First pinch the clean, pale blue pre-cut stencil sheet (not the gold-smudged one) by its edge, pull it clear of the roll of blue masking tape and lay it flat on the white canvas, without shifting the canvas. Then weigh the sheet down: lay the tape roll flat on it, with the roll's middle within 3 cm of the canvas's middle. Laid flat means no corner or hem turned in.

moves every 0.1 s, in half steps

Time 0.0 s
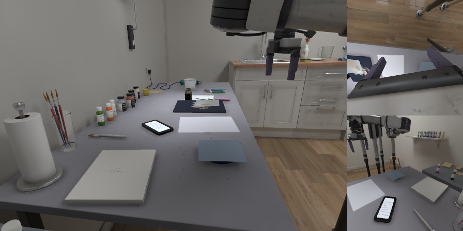C519 R595532431500600499517499401110e532483366

hold
R498502498502498502500
R494506496502494504493
R490512490504488508500
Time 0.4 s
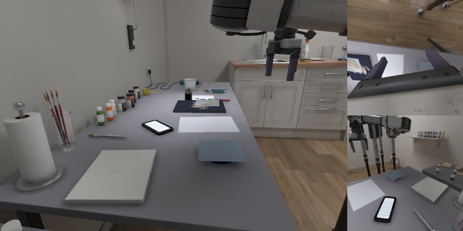C519 R594533430498600501520501402103e532482366

R486518486508484510493
R482522482512478514500
R478526478512474516493
R476528476514472518500
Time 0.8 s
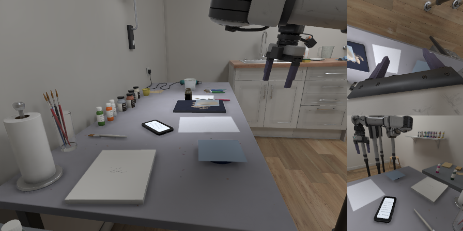C519 R590538426487599507535511407089e531480362

R474528476514470518494
R474528476514470518500
R474528476514470518493
R474528474514472520500
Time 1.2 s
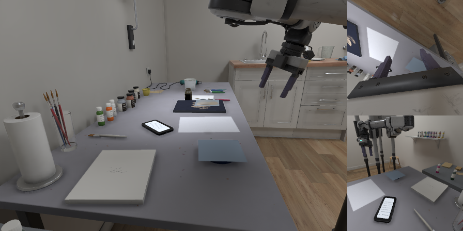C519 R585544421472595513552527419076e530478358

R474528474514472520493
R476528474514470518500
R476526474514470518494
R476526474514472518500
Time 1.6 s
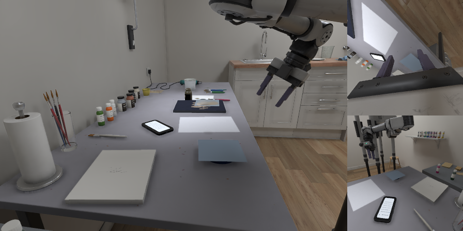C519 R580549416456589515562542434063e531476359

R474526472512472518493
R476526472512470518500
R476526472514470520493e516486532
R476526472514470520500e520482536
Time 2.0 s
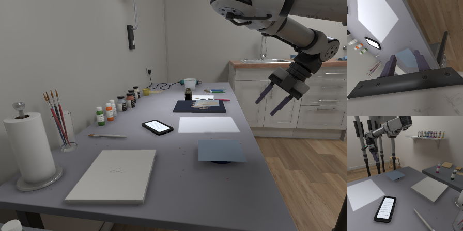C519 R574555410442580513568556453049e533475363

R476526472514470518493e520488536
R478526472514472518500e514502534
R476526470514472518494e518506536
R478526470514470518500e520502540
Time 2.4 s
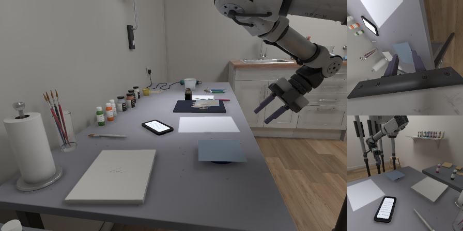C519 R569561403430571507567569473036e536475371

R478526470514470518493e524498544
R478526472514470518500e526502544
R478526470514470518495e526502542
R480524472512472516500e520510534
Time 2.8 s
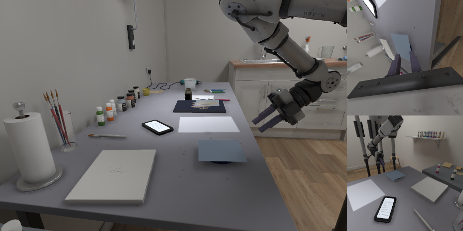C519 R565566398421562499562578492024e541475380

R482520476510476514500e516514528
R486516482508482512500e512512522
R492510486506488508500
R496506492504492504500
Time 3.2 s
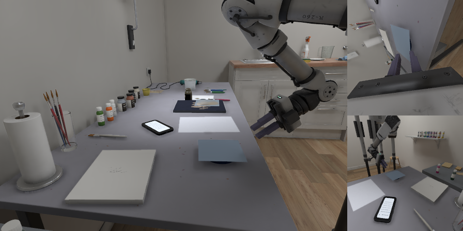C519 R562569394417555491554584506024e544477384

hold
hold
R498502500
R492512498
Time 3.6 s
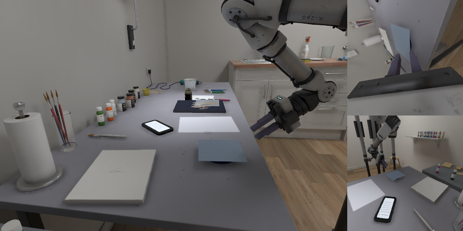C519 R562569394417554490554584507024e544478384

R482524498
R470538498
R462546500
R458540498
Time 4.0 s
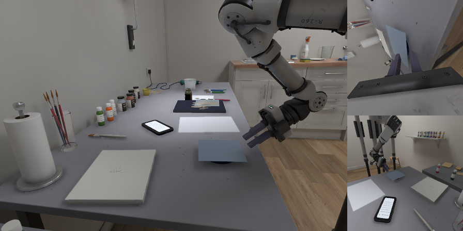C519 R555578393417554490554584507024e542481383

R460528498
R464514496
R470504496500500500476
R482498498
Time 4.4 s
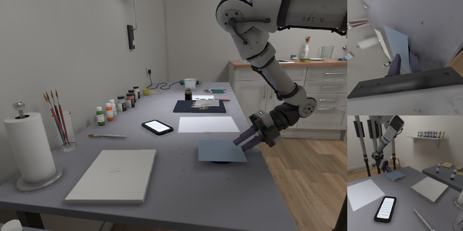C519 R548580392417554490554584507024e539481379

R494494500
hold
hold
hold
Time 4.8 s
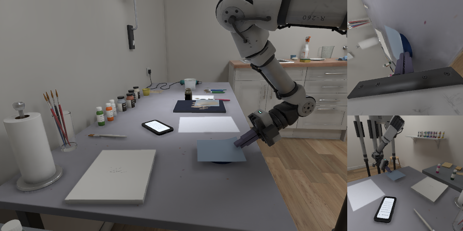C519 R548580392417555490554584507001e539480378

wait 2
R504488500500500502500
R506474500
R508456500500500504500
R508440498498500504500
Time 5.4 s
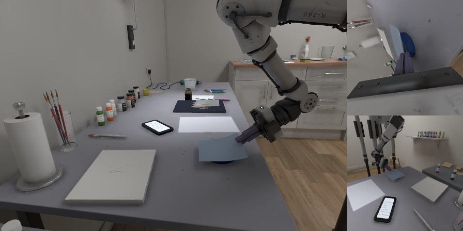C519 R549575392416553490553585507001e540477378

R500424496498498504500
R488414492500498504500e510418464
R480422490500498504500e502426452
R480434490e488456440
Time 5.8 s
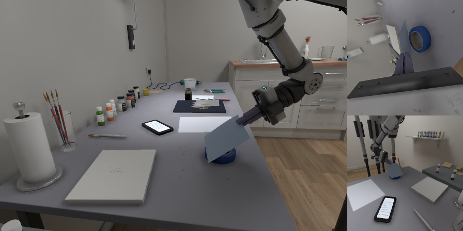C519 R548558391415551489551586507001e541462371

R482454492e486476448
R486470494500498500500
R494484498
hold
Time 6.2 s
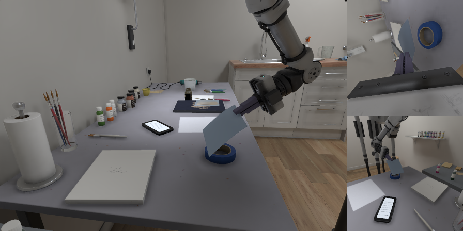C519 R545551390415551488551586507001e539458363

R500500500500500502500
hold
R500500500
hold
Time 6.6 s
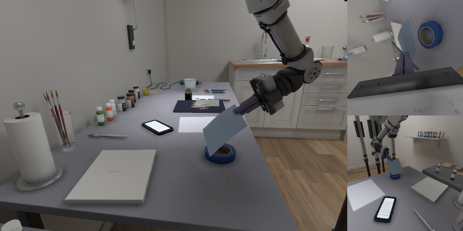C519 R545551390415551488550586507001e539458363

hold
hold
hold
R486500496e488510480
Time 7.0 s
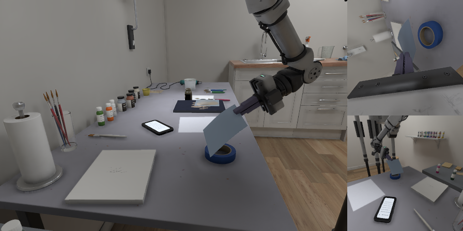C519 R545551390415551488550586507001e539458363

R470500494e476516460
R450500488500498500500e474514442
R434498486e474510426
R416500480500498502500e472514406
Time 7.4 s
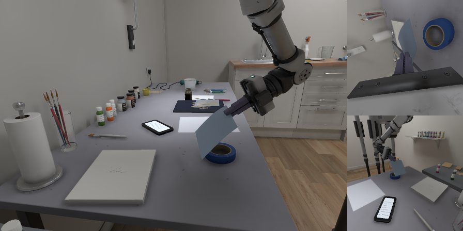C519 R537551388415551487550586508001e534460352

R402500476e476516396
R396500476498498502500e477520392
R396498476e486524398
R398500476500498502500e492520408
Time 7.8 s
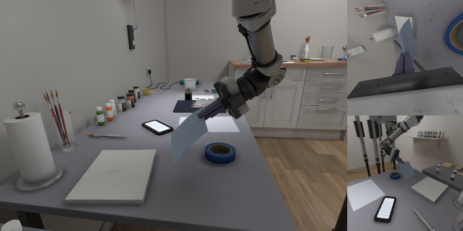C519 R515551383415550486549587508001e530465330

R396500476e498522418
R396498478e502522430
R396498476500498502500e504512444
R398498476e506506458
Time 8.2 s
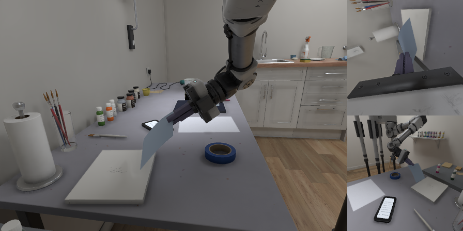C519 R493551378414549484549587509001e530468315

R398500478e502524454
R398502478500500502500e500530460
R404508478500498502500
R432532486502498498500
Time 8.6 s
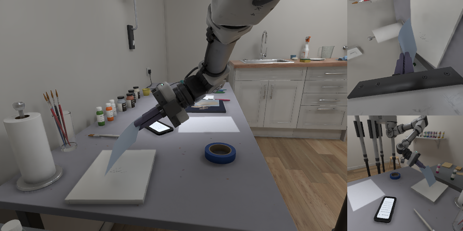C519 R472552373414548483548587509001e530473308

R466560494502500496500
R496578500502500494500
R514578504502500492500
R522570506502500492500
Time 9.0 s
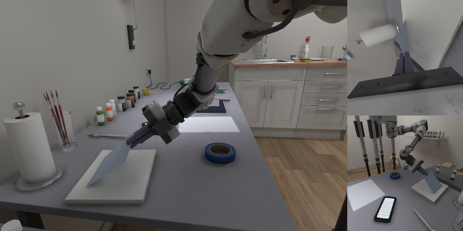C519 R469566373417552483551585510001e528482309

R520560504502500494500
R514548502502500496500
R510534502500500496514
R506520502500500498500
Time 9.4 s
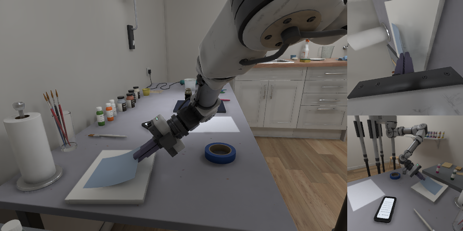C519 R472576373419556484555583511001e527489310

R502508500
R500502500
hold
hold
R500500500
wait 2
